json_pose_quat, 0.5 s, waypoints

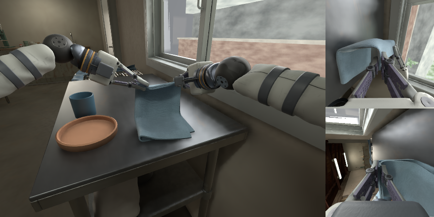R 657 159 139, 69 64 -33, -24 -22 -95, 5. L 567 265 143, 55 -68 -48, 35 -33 87, 5. Head 21 25. Camera 142 33 286, 85 32 -43, 35 -94 0
{"right": {"position": [0.657, 0.159, 0.139], "rotation": [0.532, -0.746, 0.325, -0.233], "gripper": 0.005}, "left": {"position": [0.567, 0.265, 0.143], "rotation": [0.484, 0.802, 0.314, 0.156], "gripper": 0.005}, "head": [0.360, 0.441]}

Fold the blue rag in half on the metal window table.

{"right": {"position": [0.629, 0.132, 0.195], "rotation": [0.489, -0.772, 0.340, -0.219], "gripper": 0.000}, "left": {"position": [0.540, 0.239, 0.200], "rotation": [0.554, 0.720, 0.414, 0.063], "gripper": 0.000}}
